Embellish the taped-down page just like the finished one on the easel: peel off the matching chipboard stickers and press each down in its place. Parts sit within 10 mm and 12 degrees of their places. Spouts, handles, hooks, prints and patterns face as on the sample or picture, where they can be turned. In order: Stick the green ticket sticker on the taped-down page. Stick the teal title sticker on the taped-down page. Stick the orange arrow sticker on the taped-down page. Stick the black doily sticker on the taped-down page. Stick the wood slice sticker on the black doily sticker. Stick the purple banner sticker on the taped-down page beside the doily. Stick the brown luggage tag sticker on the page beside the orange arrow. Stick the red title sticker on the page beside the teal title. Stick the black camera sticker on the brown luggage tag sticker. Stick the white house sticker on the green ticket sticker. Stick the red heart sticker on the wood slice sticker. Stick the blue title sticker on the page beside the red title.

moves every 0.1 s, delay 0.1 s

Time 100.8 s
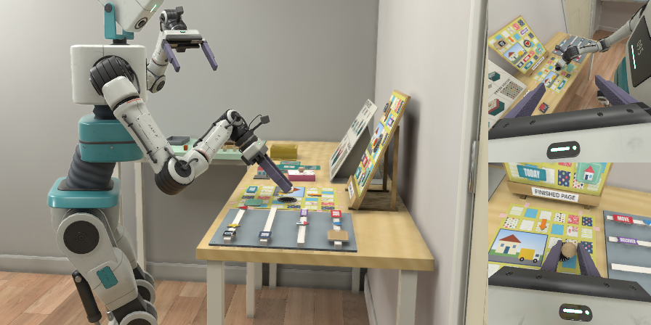C510 R535598680566574490486500401038e455576625 L462510749539566435413502450128e411522835

R502509507
R501506502
hold
hold
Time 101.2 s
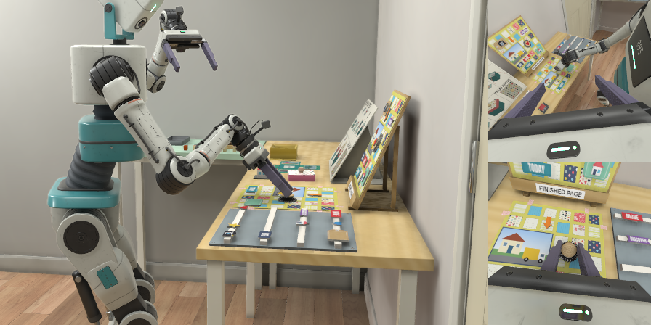C510 R536602683567574490486500401038e456576628 L462510749539565435413502450128e411522835

hold
R500503500
R500505500
R500506500
R500505500500500500510
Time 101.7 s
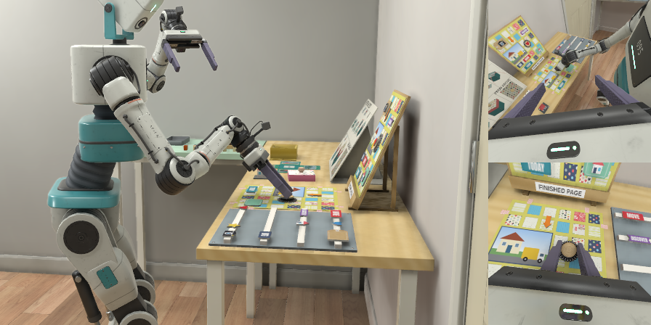C510 R536603683567574491486500401038e455577628 L462510749539565435413502450128e411522835

R500503500500500500507
hold
hold
hold
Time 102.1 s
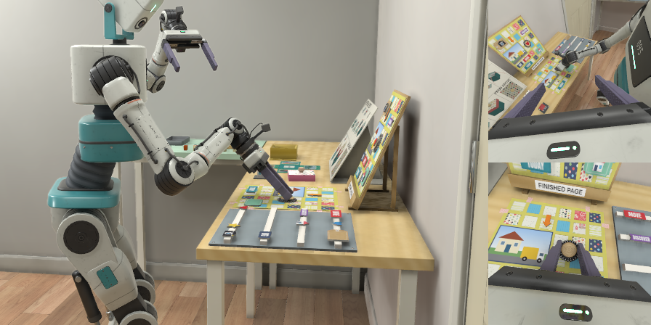C510 R536604683567574491486500401048e455577628 L462510749539565435413502450128e411522835

hold
hold
hold
R500491500
R500483500500500500471
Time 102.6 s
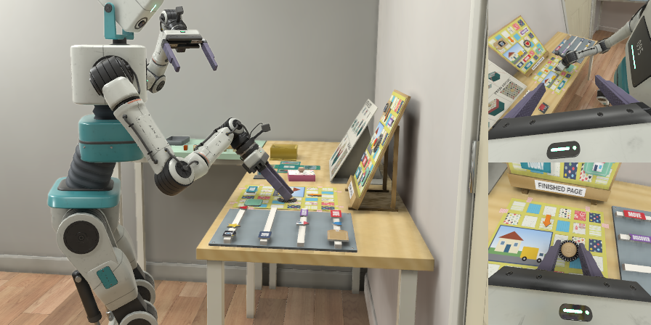C510 R536604683567574491486500401045e455577628 L462510749539565435413502450128e411522835

R500486500
hold
hold
R500501500
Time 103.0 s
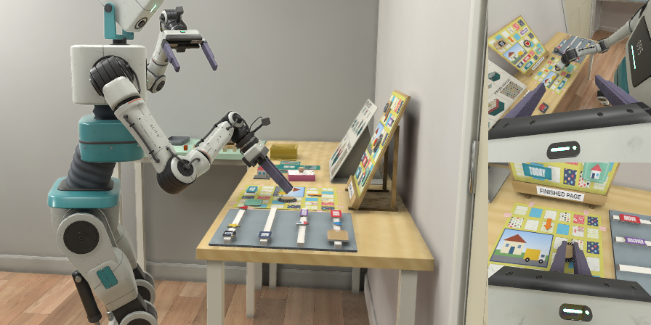C510 R536599683567574491486500401016e456576628 L462510749539565435413502450128e411522835

R500507500
R499513501
R497514501
R495512501
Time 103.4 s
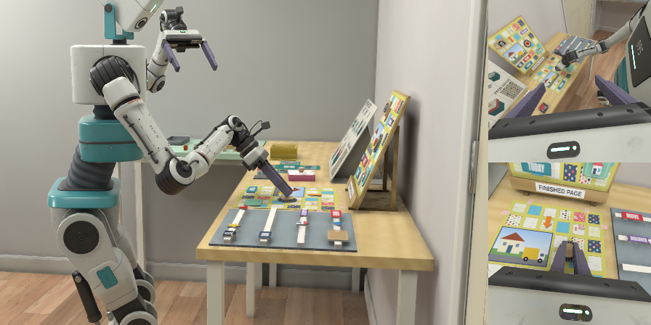C510 R536603683567574490486500401016e455577628 L462510749539565435413502450128e411522835

R495509500
hold
hold
R499503500
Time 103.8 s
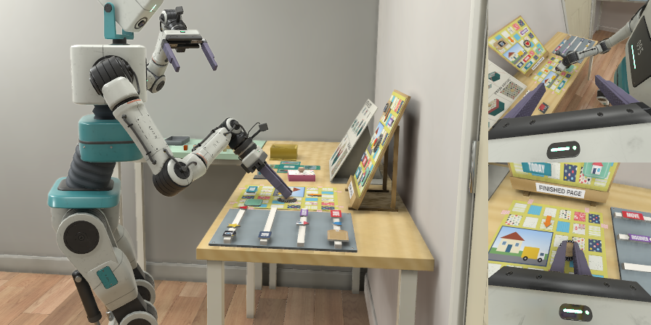C510 R536603683569572490486501401016e454577628 L462510749539565435413502450128e411522835

R501497499
R502489495
R503483489500500501540
R504483478500500500540
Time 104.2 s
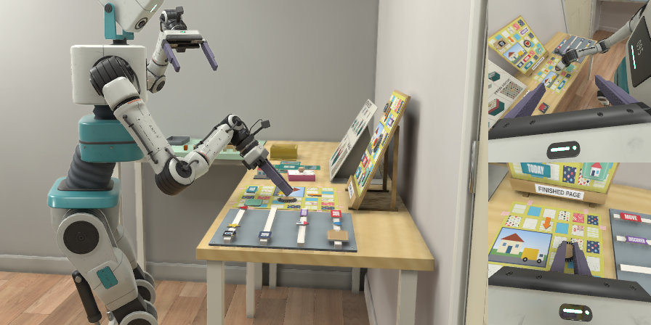C510 R536600682567574491486500401016e455577628 L462510749539565435413502450128e411523835

R505485466500500499540e499491472
R506488456500500499540
R507492450500500499540
R508496447500500499536
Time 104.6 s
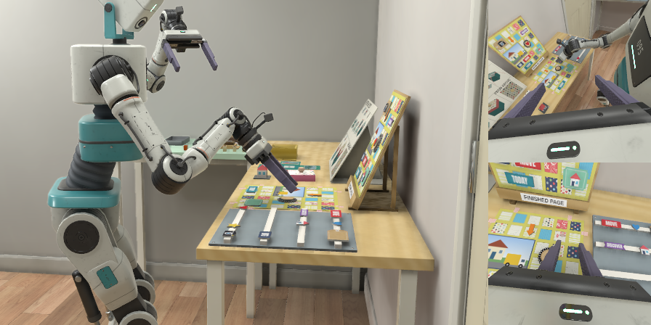C510 R538594666568573491486500401054e455573617 L462510749539565435413502450128e411522835

R508498447
R507501449
R507504452499500499500e482484465
R506507460e484486472
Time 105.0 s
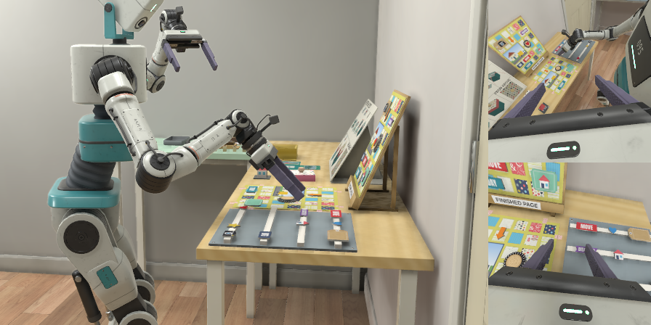C510 R542594643568572491486501401080e447568599 L462510749539565435413502450128e410522835

R504509469e487490480
R502510481e491495489
R502508491
R501504497
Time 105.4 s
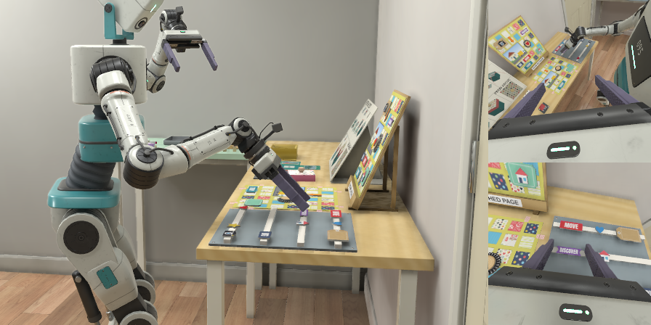C510 R543598632569572491486500401080e441564590 L462510749539565435413502450128e411523835

hold
hold
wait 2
R500504500500500499500
R500508501
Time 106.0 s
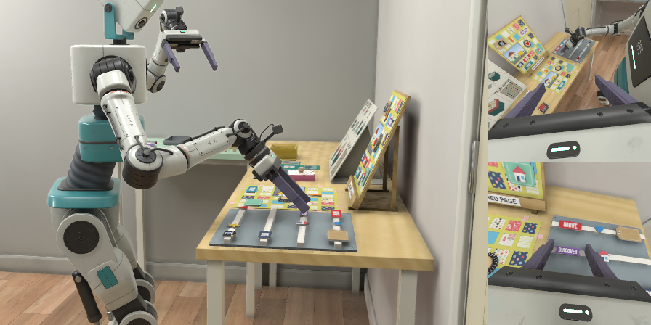C510 R543598631569572490486500401080e441564590 L462510749539565435413502450128e411522835

R500509501
R500506500
R500504499
hold
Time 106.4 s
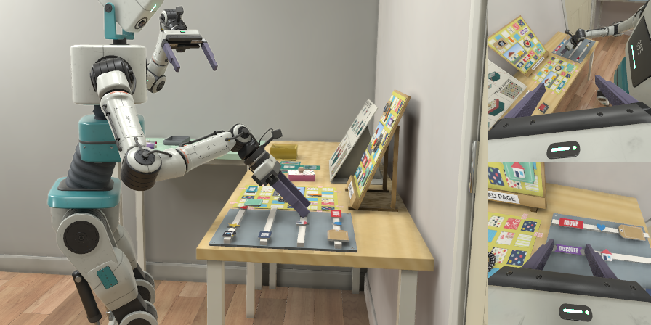C510 R543601631569571490486500401080e440565590 L462510749539565435413502450128e411522835

R500501500
R500501500500500500474
hold
hold
hold
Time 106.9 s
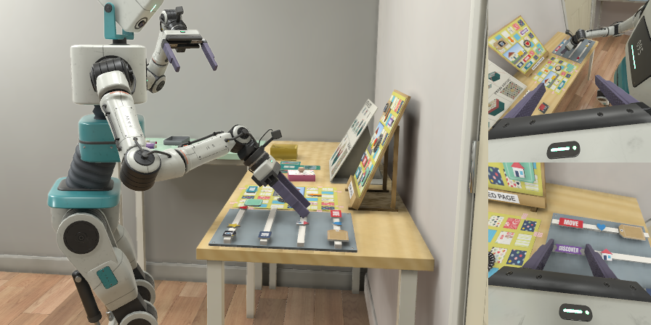C510 R543601631570571490486500401071e439565590 L462510749539565435413502450128e411522835

hold
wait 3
R501498500
R501494501
R502488507
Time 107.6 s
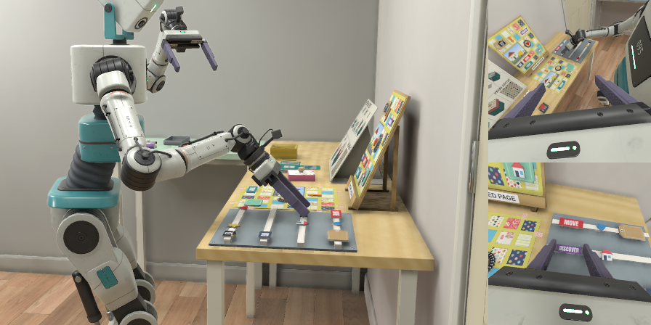C510 R543601632569571490486500401069e440565590 L462510749539566435413502450128e411522835

R503484515
R506485527
R509488536
R511493544
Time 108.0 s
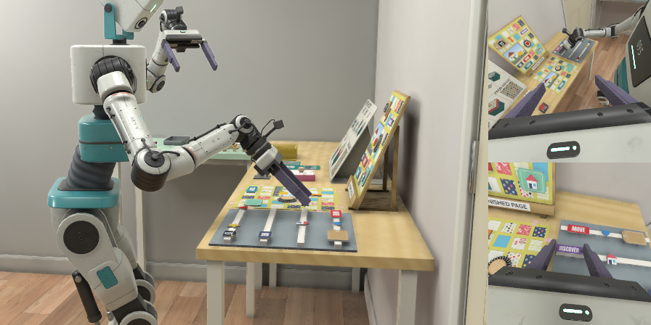C510 R545595640569571490486500401069e445566595 L462510749539566435413502450128e411522835

R511498548
R511504547
R510510542500500500500e517505534
R507516532e510503525
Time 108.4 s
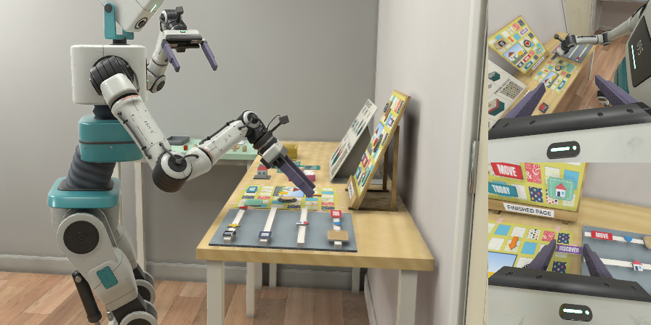C510 R550595660569571490486500401069e455571612 L462510749539566435413502450128e411522835

R505518522
R502515512
R501510505
R500505501
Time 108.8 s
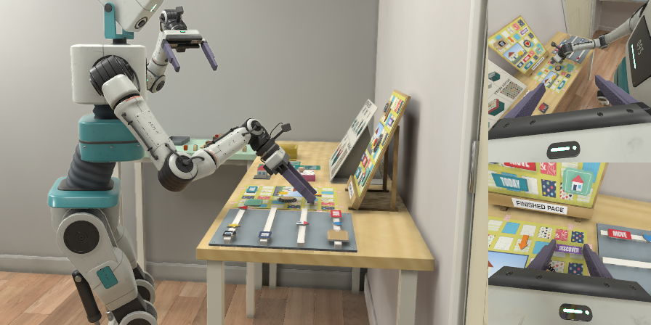C510 R552602668569571490486500401069e458572620 L462510749539566435413502450128e411522835

R500502500
hold
hold
R500503499
R500506499
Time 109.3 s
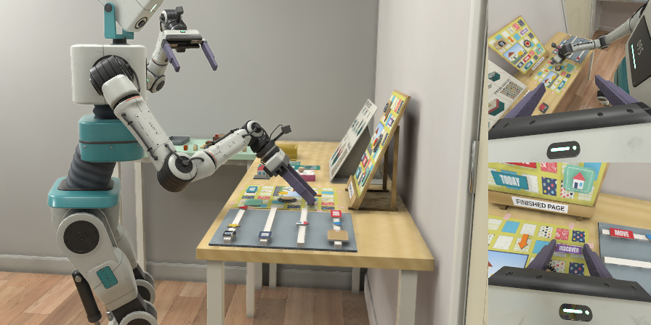C510 R552603669569571490486500401069e458573620 L462510749539565435413502450128e411522835

R500506499
R500505500500500500510
R500502500500500500507
R500501500
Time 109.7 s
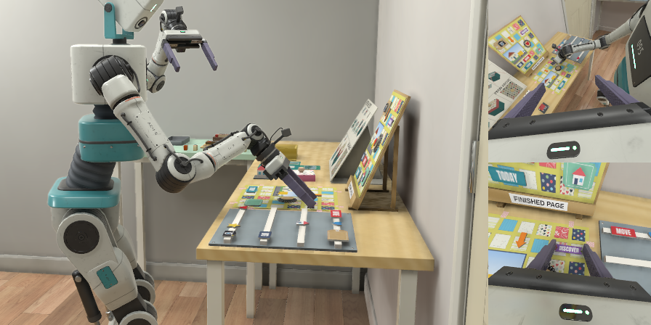C510 R552605668569571490486500401069e457573620 L462510749539565435413502450128e411522835

hold
hold
hold
hold
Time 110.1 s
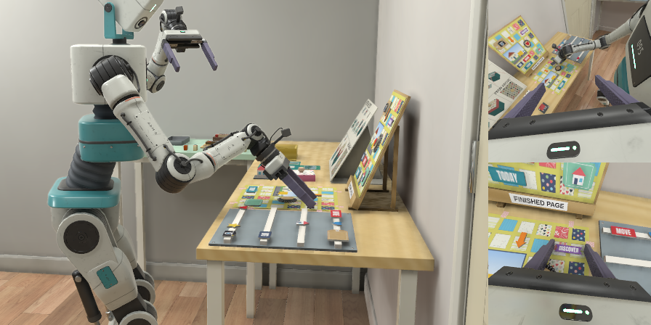C510 R552605668569571490486500401075e457573620 L462510749539565435413502450128e411522835

hold
R500491500
R500483500500500500460
R501486500500500500460
R500496500500500500474
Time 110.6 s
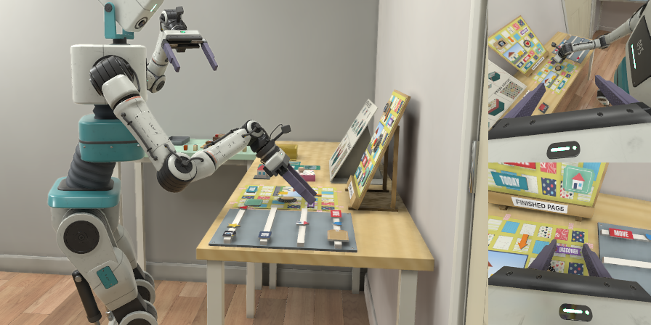C510 R552601668569571490486500401055e458573620 L462510749539566435413502450128e411522835

R500500500
hold
hold
hold
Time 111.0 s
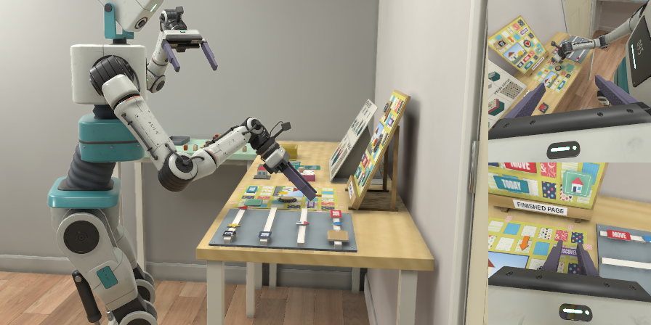C510 R552600668569571490486500401030e458572620 L462510749539565435413502450128e411522835

hold
R500501500
R500507500
R499513500
R497514501
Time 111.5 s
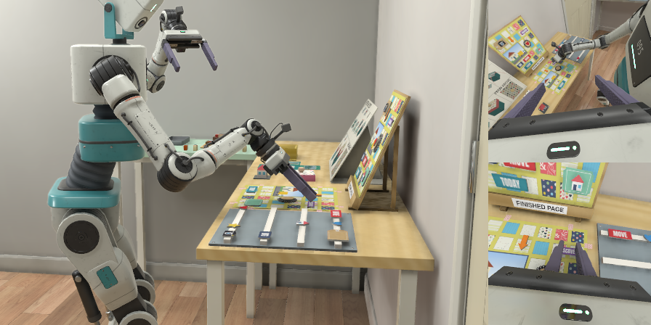C510 R552602668569571490486500401029e458573620 L462510749539565435413502450128e411522835

R496512501
R496509501
hold
R497509500
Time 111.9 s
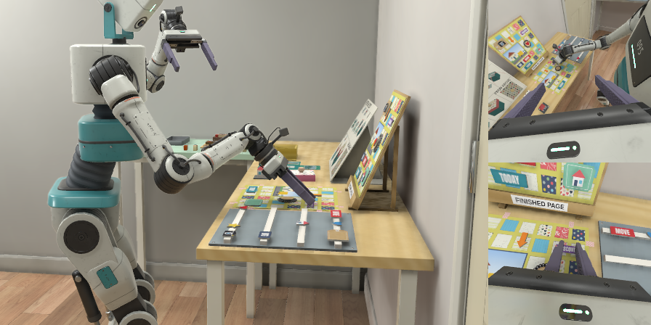C510 R552604669571570490486500401029e456574620 L461510749539565435413502450128e410522835

hold
R498509499500500503500
R500504499
R501497498
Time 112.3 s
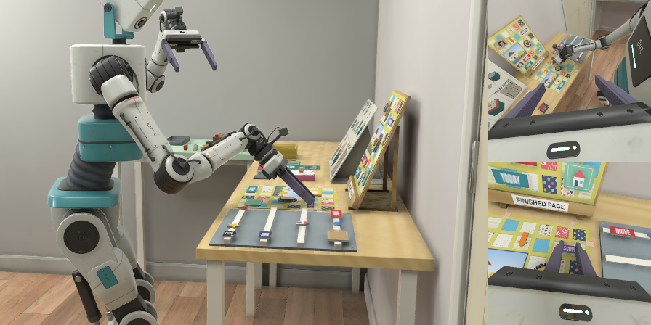C510 R551604669571570490486500401029e456574620 L461510749539565435413502450128e410522835

R502491494
R502485487500500500540
R502485477500500499540e500492480
R503487466500500499540
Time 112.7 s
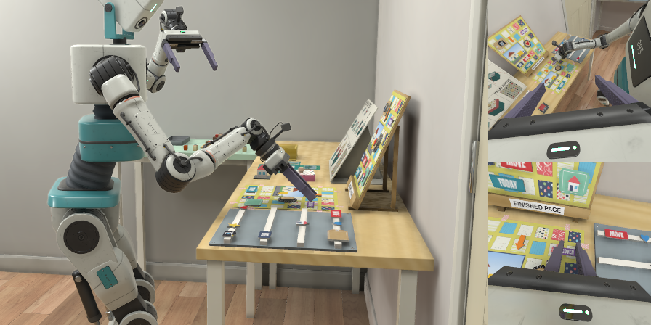C510 R552600665570571490486500401030e457573619 L462510749539565435413502450128e411522835

R504489456500500500540
R503491451500500500527
R503493448500500499500
R504494447500500498500
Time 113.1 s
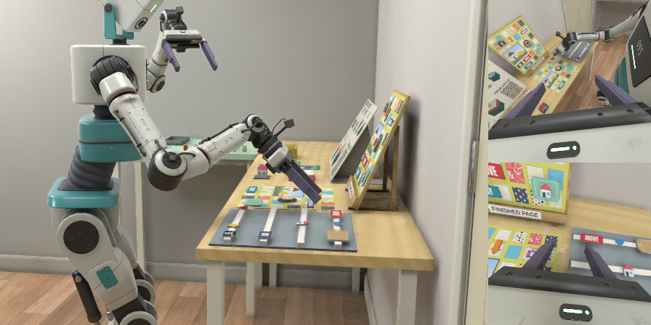C510 R553595645570571490486500401088e453568605 L462510749539565435413502450128e411522835

R504496447
R504497447e483480468
R504498447499500499500e483478470
R504500447499500498500e482479473
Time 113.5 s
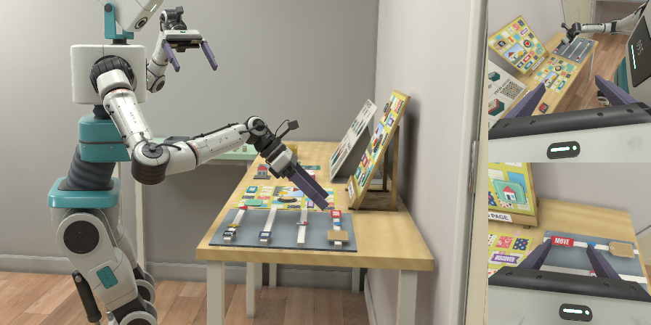C510 R555593622571569490486500401090e445561590 L462510749539565435413502450128e411522835

R503501447
R503502447500501499500
R504503449
R503505453500500499500
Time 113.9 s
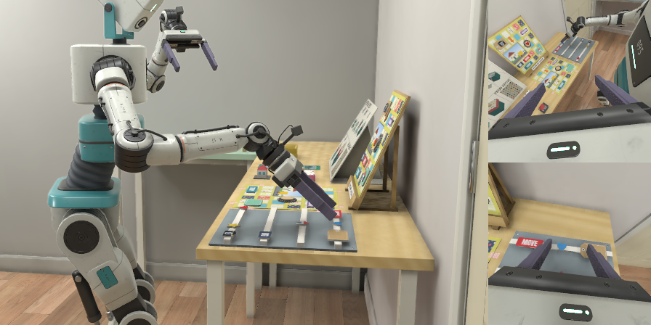C510 R556594599573568490486500401090e438552579 L462510749539565435413502450128e410522835

R503506461
R502507470
R501507481499501499500
R500507491
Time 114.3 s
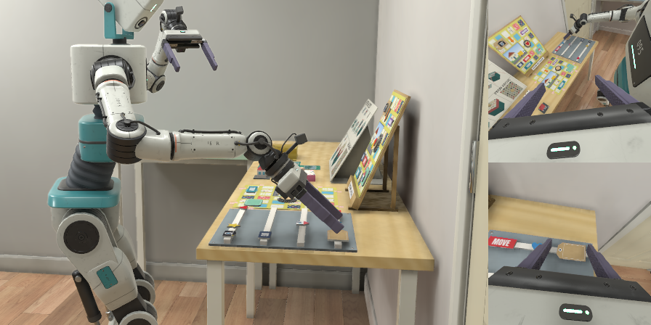C510 R558597583573567490486500401090e435546575 L462510749539565435413502450128e410522835

R500505497
hold
R500500500
hold
R500501500
R500504500
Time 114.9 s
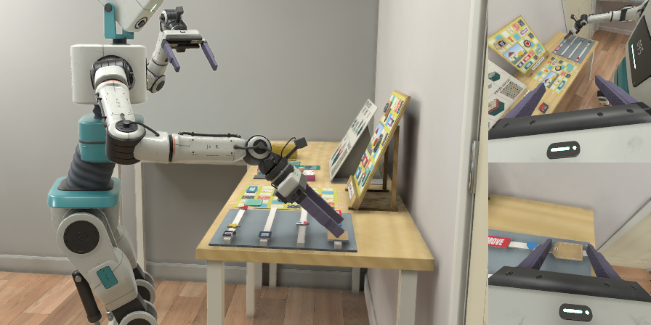C510 R558598582574567489486500401090e434547575 L462510749539565435413502450128e411522835

R500507501
R500507501
R500506500
hold
